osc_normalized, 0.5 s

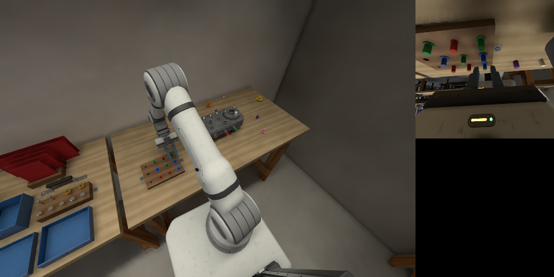R 468 88 65, -65 -5 -76, 7 -100 0, 26. Base. Head -26 49. Camera -6 116 725, 58 -28 -76, -44 -90 0

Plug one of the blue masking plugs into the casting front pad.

[-0.005, 0.004, -0.127, 0.000, 0.000, 0.000, 0.54, 0.000, 0.000, 0.000, 0.000, 0.000]
